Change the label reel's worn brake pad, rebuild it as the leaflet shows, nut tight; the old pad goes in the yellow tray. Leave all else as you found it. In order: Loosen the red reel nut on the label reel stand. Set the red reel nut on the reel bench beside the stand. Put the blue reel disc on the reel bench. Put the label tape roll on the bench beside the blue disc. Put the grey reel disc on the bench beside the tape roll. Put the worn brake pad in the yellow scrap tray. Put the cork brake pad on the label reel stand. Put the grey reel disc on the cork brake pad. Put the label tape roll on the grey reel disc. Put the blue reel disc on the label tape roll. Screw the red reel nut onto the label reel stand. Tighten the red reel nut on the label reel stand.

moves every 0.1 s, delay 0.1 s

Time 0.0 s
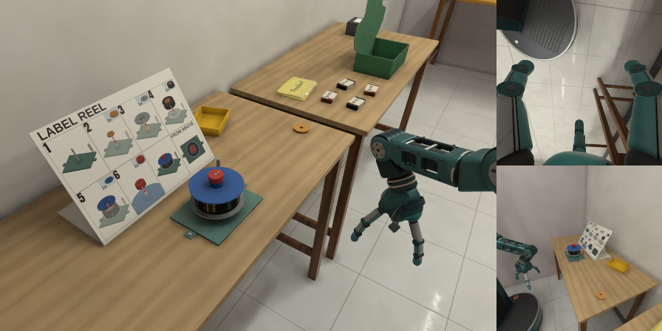C538 R590672399500600500448500585148t500416653i573542653m427542653e610587362

hold
R493499499500507500500t500506500i495497500m505497500
R482498496500517500500t500512500i490494500m510494500
R469493493500529500500i490494500m510494500
R461486491501539500500t500509500i491495500m509495500
R457478489501545501500t500506500i491495500m509495500
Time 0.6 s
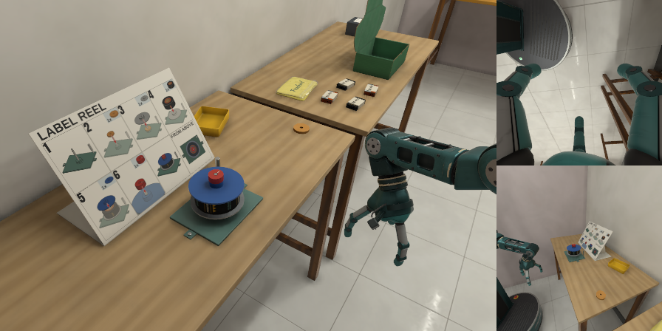C538 R581670397501600500475500597129t500427653i563536653m437536653e609587362

R458473486500547501500t500505500i491495500m509495500
R459468485500547501500t500505500i491495500m509495500
R460465484500546502500t500507500i491495500m509495500
R460462483500546502500t500508500i491495500m510495500
R461461483499546502500t500508500i490494500m510494500
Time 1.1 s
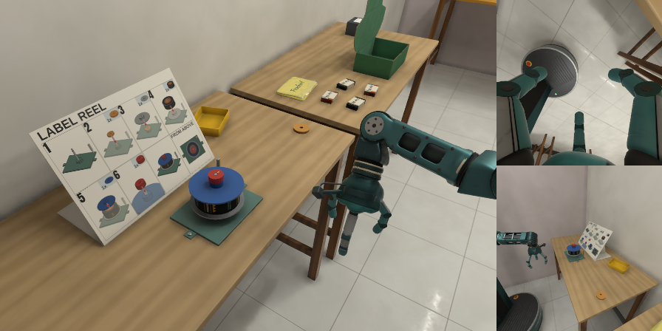C538 R560655390501600501553498584103t500437653i550529653m450529653e610588355

R461461482499547502500t500508500i490494500m510494500
R461463482500547501500t500508500i490494500m510494500
R465469484500540501500t500508500i490494500m510494500
R471477487499532502500t500508500i491495500m509495500
R482487492499520502500t500511500i495497500m505497500
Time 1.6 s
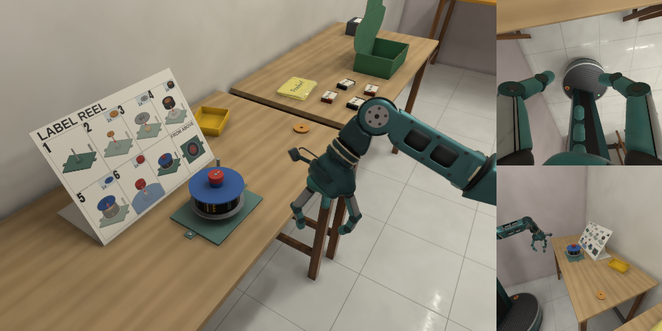C538 R541637382501600500597499524073t500449653i536521653m464521653e612589350

R492495496500509501500t500512500i496498500m504498500
Rt500508500
Rt500506498i489494497m510494497
Rt500503500i499500500m501500500
Rt500507499i494496498m506496498
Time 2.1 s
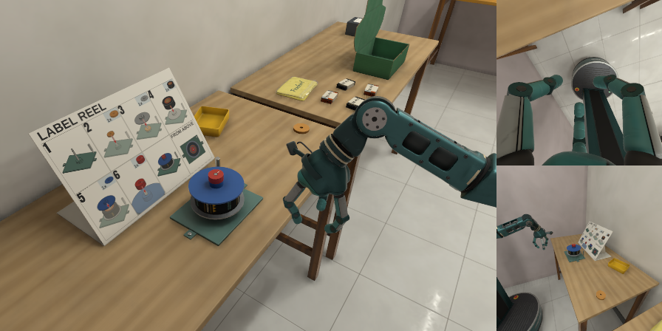C538 R537635380500600500599500511051t500462652i527516652m473516652e611589349

Rt500502501i504503501m496502501 B501500500
B508500500
B521500500
B536500500
B549500500
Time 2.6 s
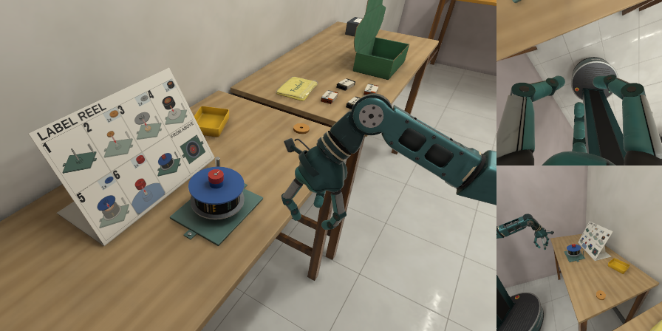C538 R535634384499600501599501511053t500465653i530517652m470517652e609589352

B558500500
B563500500
B564500500
B561500500
B555500500
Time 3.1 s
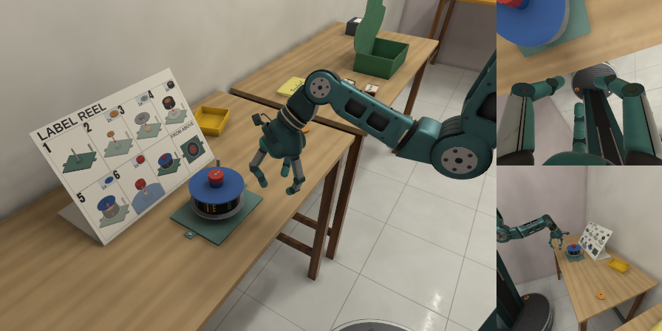C538 R519635411500600500599500511053t500465653i530517652m470517652e594589377

R501499499 B546500500
B533500500
B518500500
hold
hold
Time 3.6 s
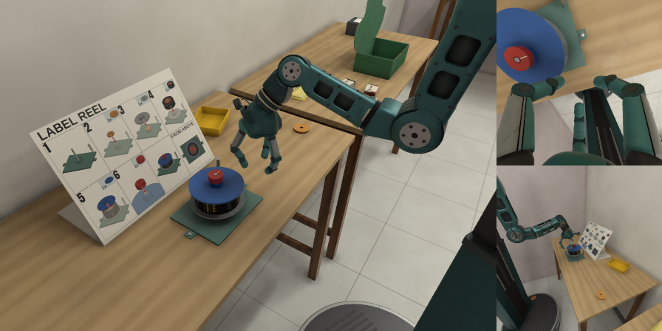C538 R509635427500600499599500511053t500465653i530518652m470517652e583589395

hold
hold
hold
hold
hold
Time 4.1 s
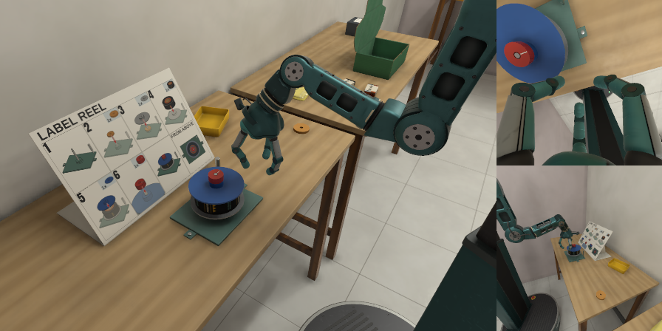C538 R510635426500600500599500511053t500465653i530518652m470517652e583589395

hold
hold
R491500498500499500500
R479500498500498500500
R466500497500496500500
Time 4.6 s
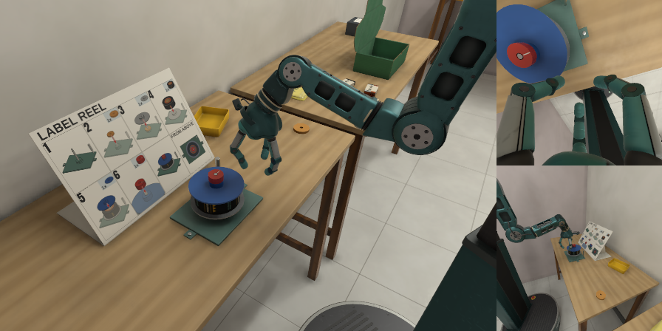C538 R508635425500600500599500512053t500465653i530518652m470517652e583589395

R459500496500495500500
R455499495500495500500
R458499494500495500500
R467499495500496501500
R477500497500497501500
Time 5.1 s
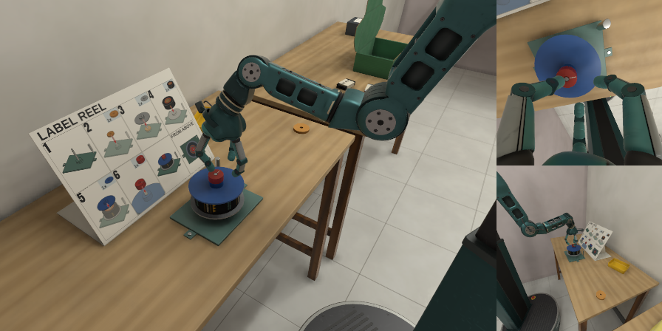C538 R487635423501600500598499520053t500465653i530518652m470517652e566585401

R488500499
R495499500
hold
hold
hold
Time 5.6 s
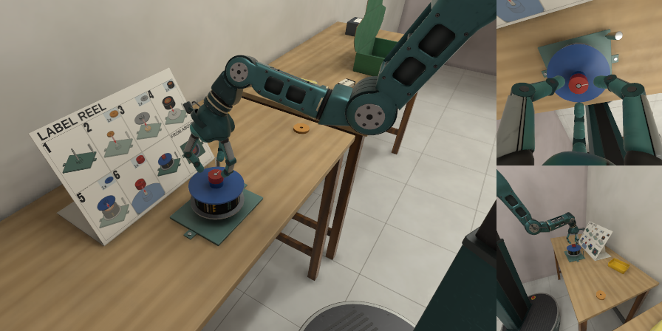C538 R482635422500600500597500522053t500465653i530518652m470517652e561583402

R500508499500499500500t500503500i498499500m502499500
R501516498500498500500t500505499i495497499m505497499
R501517497t500502500i498499500m502499500
R500512498
R500506499
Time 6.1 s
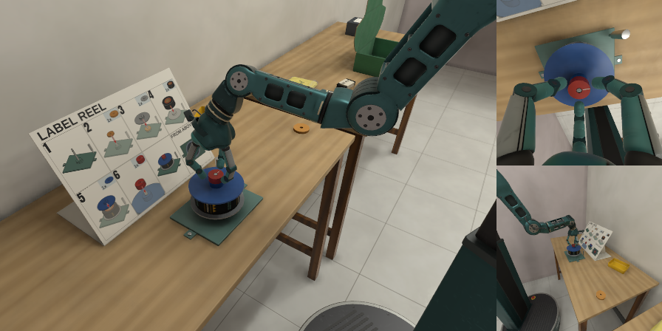C538 R482640422500600500597500524047t500468652i527516652m473516652e561583402

R500502500
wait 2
R500500501500499500500t500506500i495497500m505497500
R500500501500497500500t500512500i490494500m509495500
R500500500500496500500t500513500i490494500m510494500
R500500500500496500500t500503499i496498499m504498499
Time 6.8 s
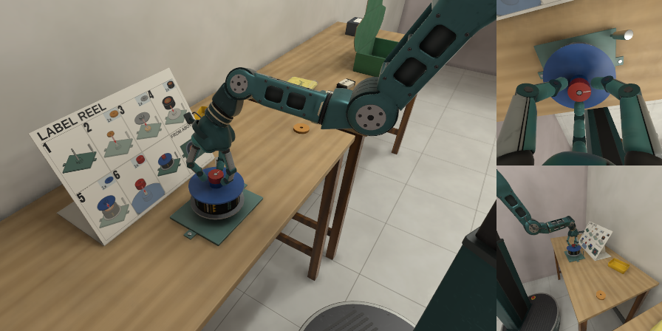C538 R482641422500600500596500527035t500475653i522513653m477513653e561583402

R500500500500497500500t500509495i489493494m512493494
R501500500500493500500t500518490i477487486m523487486
R500500500500474499500t500524487i471483481m528484481
R500499501500453499500i472484482m527484482
R500499501499441500500t500521489m526485483
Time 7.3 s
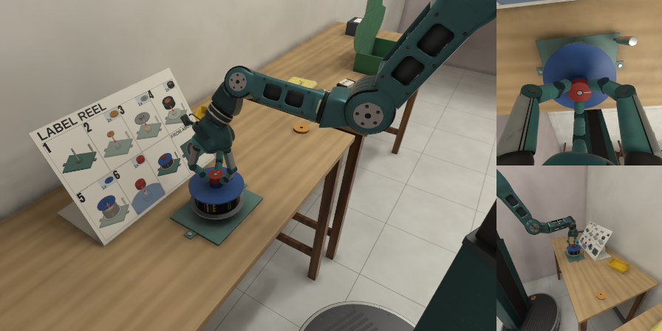C538 R482641421501600500587499550030t500477651i521512652m480511651e557581405

R500499501499438501500
R500498501500438501500
R499498501500438501500
R499498501501439500500
R499498500501439501500
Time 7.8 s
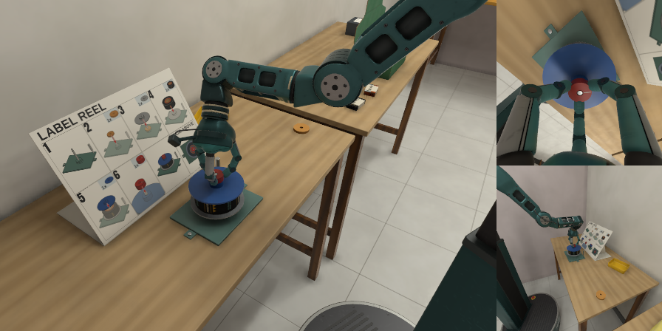C538 R483641422499600501508499600029t500477651i521512652m481511651e544571412

R498498500502439501500
R498498500502439501500
R498498500503438501500
R498498499503439500500
R498498499503438499500
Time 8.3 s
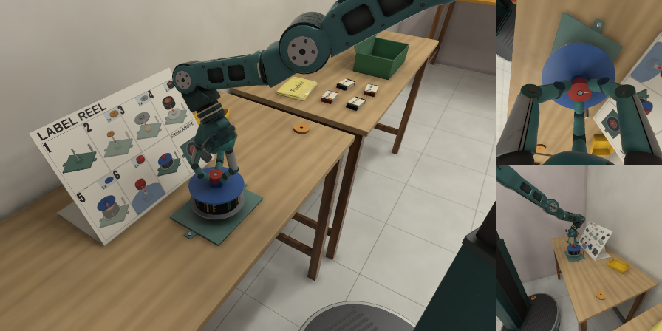C538 R483641422495600501417496555029t500478651i521512652m481511651e527556412

R498498499503438499500
R499498498503439499500
R499498498502439498500
R499498498502438498500
R499498498502438499500
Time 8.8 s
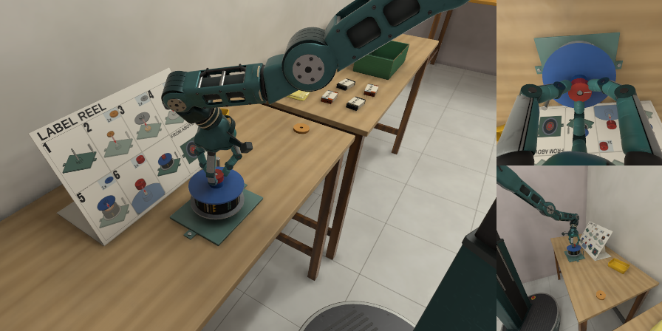C538 R482641422498600499412497453029t500478651i521512652m480511651e530562402

R500498498501439500500
R500498498501439500500
R501498498501438500500
R501498498501438501500i472483481m526486484
R502499499501438501500
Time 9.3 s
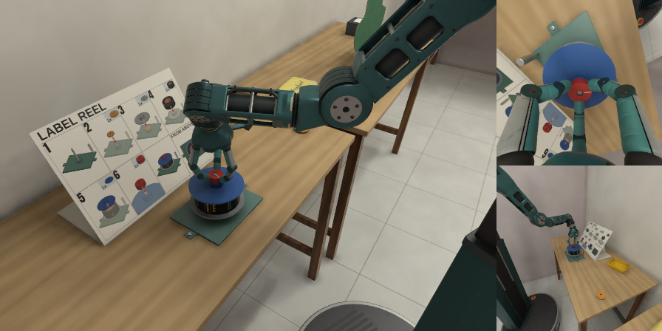C538 R482641422501600499500499400029t500477651i521512652m481511651e547577396

R502498499501442502500
R501498499501462502500
R501498500
R501498500500497501500t500521490i472483481m526486483
Ri472483481m526486483
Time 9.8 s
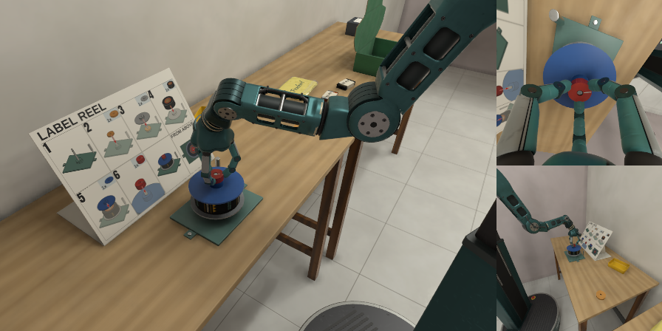C538 R482641422500600500569500428029t500477651i521512651m481511651e559583396

Ri472483481m526486483
Rt500516493i478487487m521489489
R501498500500502500500t500506498i492495497m507496497
R501498500500503500500t500499500i501500500m499500500
R501499500500503500500
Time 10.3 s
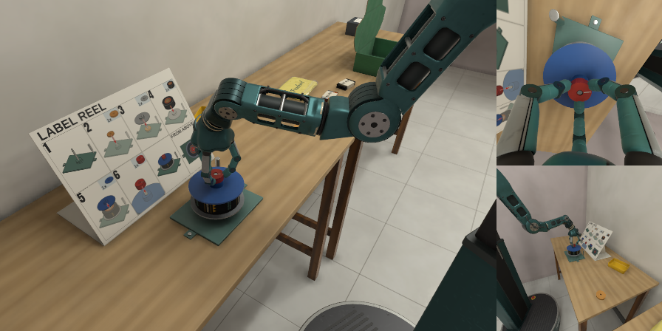C538 R482641422500600500568500427032t500476652i522512652m480512652e559583396

R501499500500507501500t500498500i501501500m499501500
R501499500500526500500t500498499i501501499m499501499
R501500500500547500500t500495500i505503500m495503500
R500500499500558500500t500494500m494504500
R499500500500560500500m495503501
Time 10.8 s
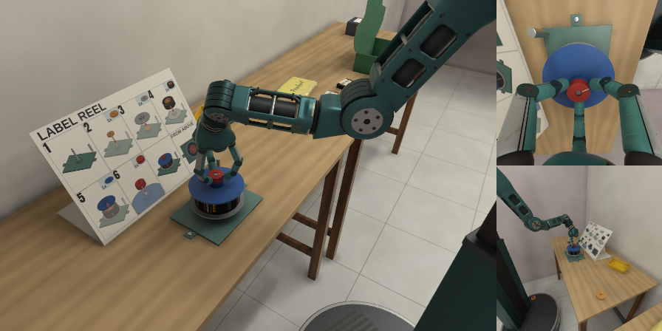C538 R483641422500600500529500404040t500472652i525514652m476514651e554581396

R499499500500560500500
R499499500500560500500
R500499500499560501500
R500499501499561501500
R501500501499561501500
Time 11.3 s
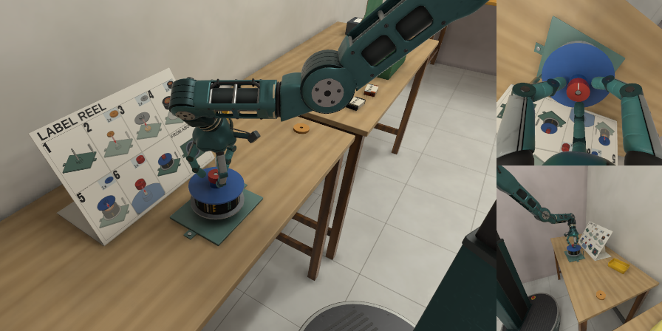C538 R482641421498600500430498429048t500467652i527516652m472516652e536569398

R500499501499560502500
R500499500498560502500
R500499501497560502500
R501499501497560501500
R501500501497561500500
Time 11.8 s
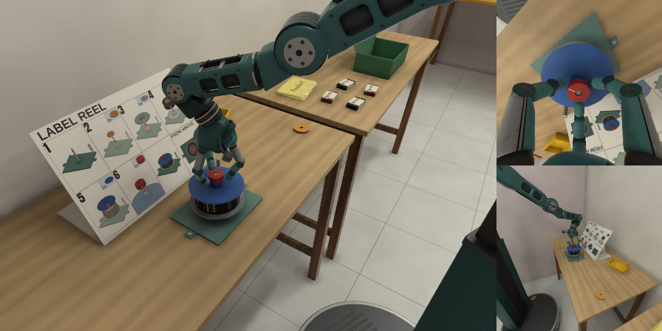C538 R482641422495600502404495527048t500467652i527516652m472516652e526555408

R500500501497561499500
R500501501497560499500
R499501500497560500500
R500501500498561500500
R500500500499561500500
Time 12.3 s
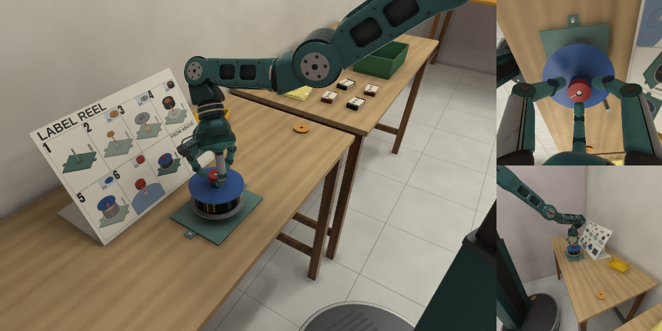C538 R482641422499600501477499597048t500467652i527516652m472516652e536564413

R501500500499561500500
R501500500499561500500
R500500500500561500500
R500500500501560500500
R500500499501556501500
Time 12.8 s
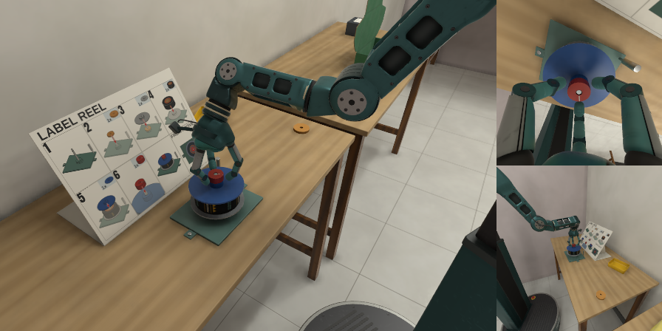C538 R482641422501600500575499566048t500467652i527516652m472516652e554579407

R500500499500536502500
R500500500500515501500
hold
R499500501501500500500
hold
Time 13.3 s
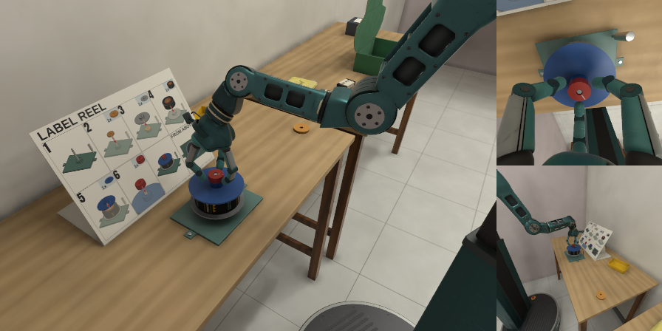C538 R482641422500600499596500529048t500467652i527516652m472516652e561583402

Rt500502500i499499500m502499500
R501500500500498500500t500507500i494496500m507496500
R501500500500497500500t500511500i491495500m510494500
R500500500500497500500t500511500i491495500m510494500
R500500500500493500500t500500499i498499499m502499499
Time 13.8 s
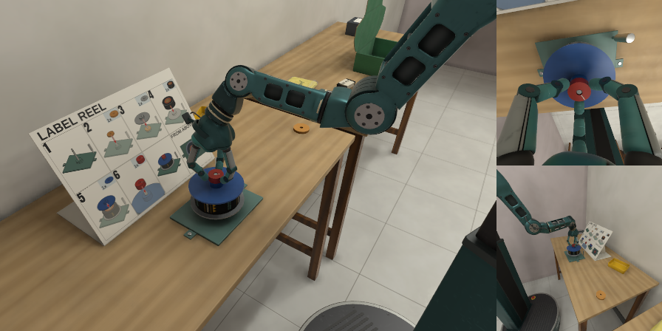C538 R482641422500600500595500531034t500475652i523513652m479512653e560583402

R500501500500474500500t500501498i495497497m504498497
R500501500501453499500t500504497i491495495m508496495
R499500500500442500500t500506498i492495497m507496497
R499500500500439500500t500507498i491495496m507496497
R499499500500440500500i490494496m508495497
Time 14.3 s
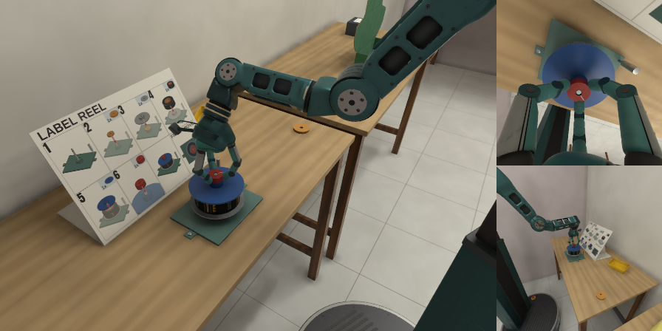C538 R482641422500600501556500583032t500475651i522512652m480512651e554579407

R499499499500440500500t500507497m509495496
R500499499501440501500
R500499499501439501500
R500499499502439501500
R500499499503439501500
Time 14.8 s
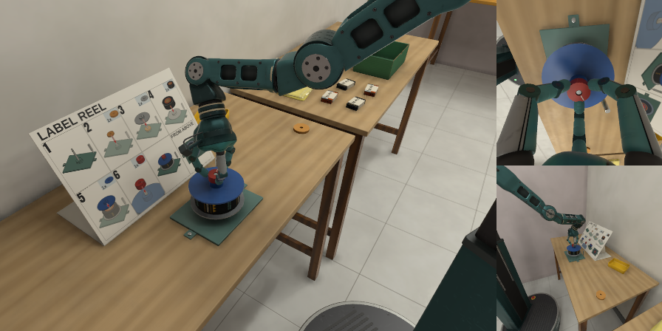C538 R482641422497600501454498589032t500475651i521512652m480512651e536565413

R500499499503440500500
R500499499503439500500
R500499499503439499500
R500499499503439499500
R500499499503439498500
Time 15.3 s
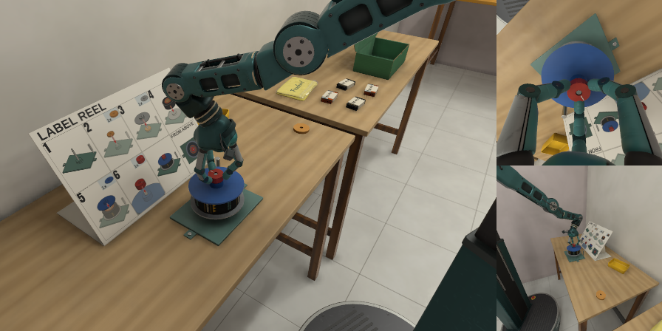C538 R482641422496600500400496492032t500475651i521512652m480512652e526557406

R500499500503439498500
R500500500503439499500
R500499500502439499500
R500499500502439499500
R500500500501439500500
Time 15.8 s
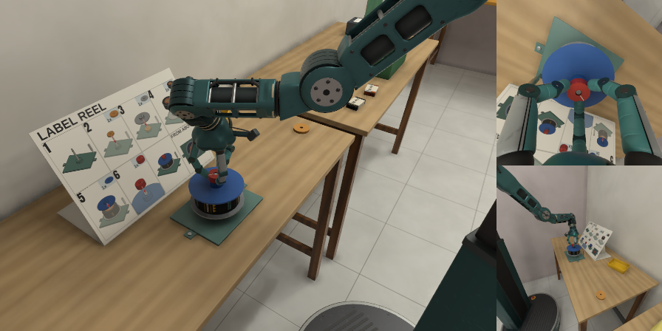C538 R482641422500600499449499414032t500475651i521512652m480512651e536568398

R500499500501438501500
R500499500501439502500t500507498i491493495m508494496
R500499500501439502500i491493495m508494496
R500499500501443502500i491493495m508494496
R499499501501463502500i492493495m508494496
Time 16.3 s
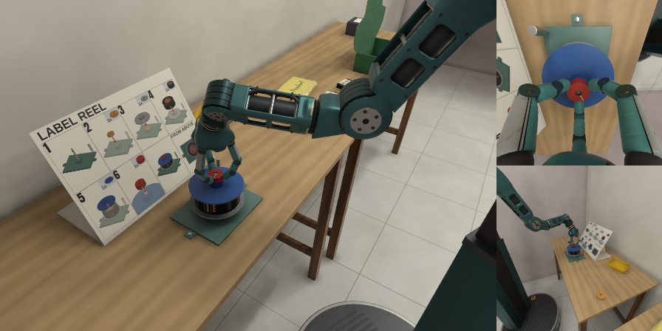C538 R482641421501600499551499414032t500475651i521512651m480512651e554581396

R499499501501485502500i492493496m508494497
Ri491493496m508494497
Ri491493496m508494497
Ri491493496m508494496
Ri491493496m508494496
Rt500503499i495496498m504497498
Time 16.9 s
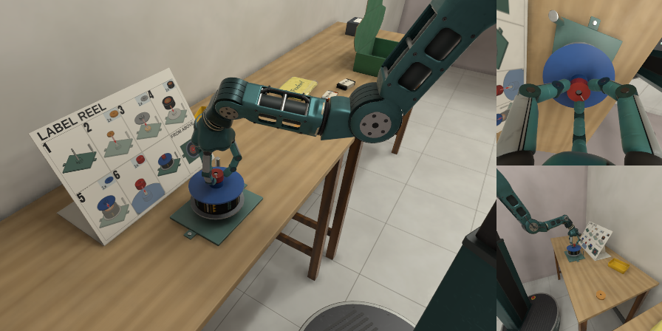C538 R482641422500600500569500427032t500475651i521512651m480512652e559583396

R499499500500502500500t500499500i499500500m500500501
R499499500499503500500i501500500m499500500
R499500500499503500500t500498500i501501500m499501500
R500500500500515500500t500498500i502501500m498501500
R500500500500537500500t500497500m498501500
R500500500500553500500t500495500i505503500m493504500
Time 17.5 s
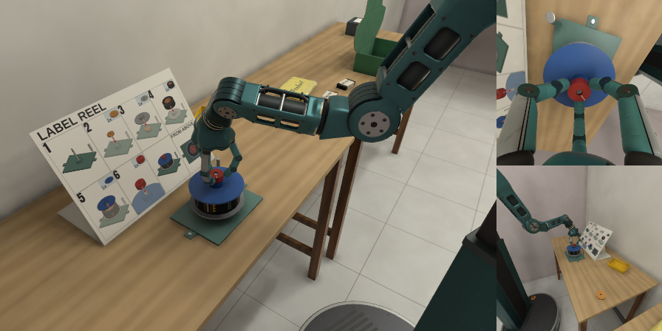C538 R482640422500600500561500421036t500473652i523513652m478513652e558582396

R499500500500560500500m493504500
R499500500500561500500t500496500m495503500
R500500500500561500500
R500500500500560500500
R500499501499560501500t500500501
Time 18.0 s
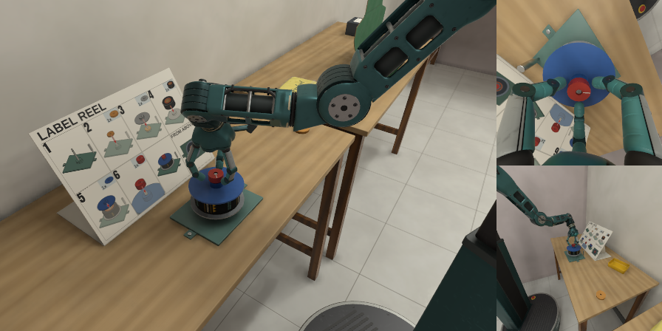C538 R482641421498600500465499406049t500467652i528516652m471517652e542573396

R500499501499560502500
R501500500499560502500
R501500500498560501500
R501499501497560501500
R500499501497560501500
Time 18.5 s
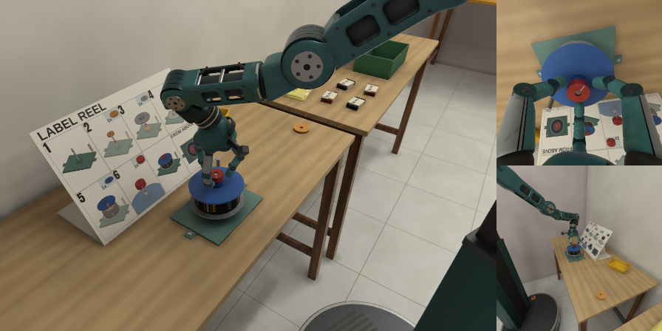C538 R482641421496600502401496484049t500467653i528516652m471517652e527558404

R500500501497560501500
R500500501497560501500
R501500500497560500500
R500500500497561499500
R500500501497560499500
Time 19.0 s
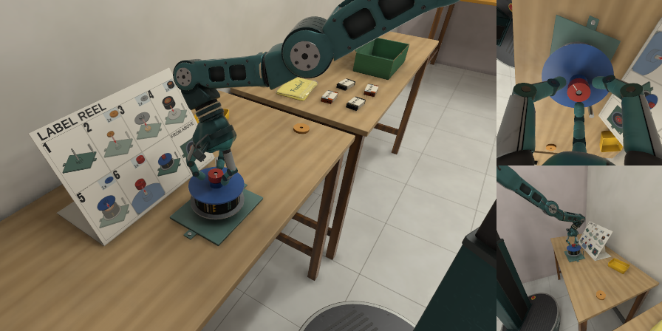C538 R482640422497600502439497579049t500467653i528516652m471517652e531560413

R500501501498560499500
R501501500499561500500
R501500500500561500500
R501500499500560500500
R500500499500560501500
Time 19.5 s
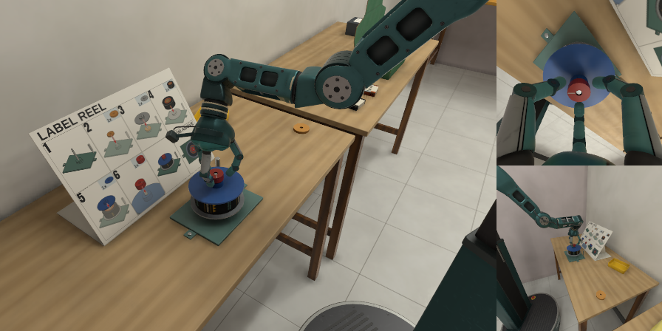C538 R482640422501600500540499591049t500467653i528516652m471517652e549575410

R501501499500560501500
R500500500500548501500
R499500500500524501500
R499500500501507501500
hold
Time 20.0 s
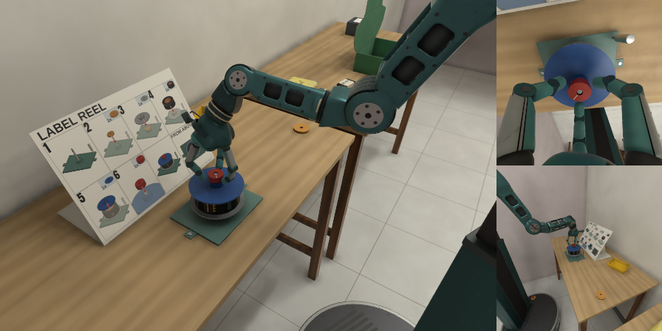C538 R482640422500600499595500530049t500467653i528516652m471517652e560583403

hold
R501500500500498500500t500506500i496498500m504497500
R501500500500497499500t500512500i491495500m509495500
R501500500500496499500t500513499i490494500m510494500
R500500500500493500500t500506500i491495500m510494500
